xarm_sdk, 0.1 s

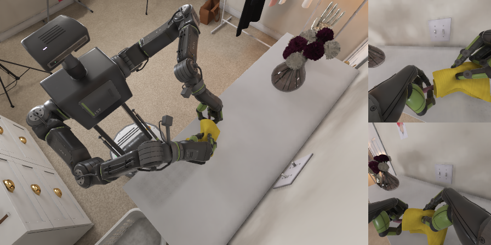R 581 164 105, -17 70 -69, 93 35 12, 7, tips 18 26 125, 24 47 125, 8 49 125, -10 43 56, -22 42 51. L 531 230 54, 25 -37 -90, -82 -57 0, 1, tips 17 -34 106, 18 -56 109, 6 -45 62, -10 -43 56, -22 -42 51. Camera 699 -44 723, -32 28 -90, 71 70 -3
right.set_servo_cartesian([580.8, 164.2, 104.8, 169.9, -45.5, 117.7])
right.set_gripper_position(61)
right.move_thumb(17.7, 26.3, 124.8)
right.move_index(23.7, 47.3, 124.7)
right.move_middle(8.2, 49.0, 124.8)
right.move_ring(-10.5, 43.1, 56.0)
right.move_little(-21.9, 41.5, 50.9)
left.set_servo_cartesian([531.4, 230.3, 54.1, 179.7, -26.2, -55.1])
left.set_gripper_position(9)
left.move_thumb(16.8, -34.3, 106.1)
left.move_index(18.4, -55.8, 109.1)
left.move_middle(6.4, -44.8, 62.5)
left.move_ring(-9.9, -43.5, 55.8)
left.move_little(-22.4, -42.4, 51.0)

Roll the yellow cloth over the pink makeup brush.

right.set_servo_cartesian([598.9, 177.9, 76.7, 169.7, -45.5, 117.7])
right.set_gripper_position(0)
right.move_thumb(18.1, 58.7, 113.2)
right.move_index(18.4, 32.9, 117.6)
right.move_middle(4.3, 36.6, 117.8)
right.move_ring(-10.3, 43.0, 55.7)
right.move_little(-21.4, 41.5, 50.9)
left.set_servo_cartesian([549.6, 243.8, 24.0, 179.9, -26.4, -55.1])
left.set_gripper_position(0)
left.move_thumb(18.8, -46.8, 99.1)
left.move_index(21.4, -42.4, 100.7)
left.move_ring(-10.0, -43.5, 55.6)
left.move_little(-21.5, -41.9, 50.6)
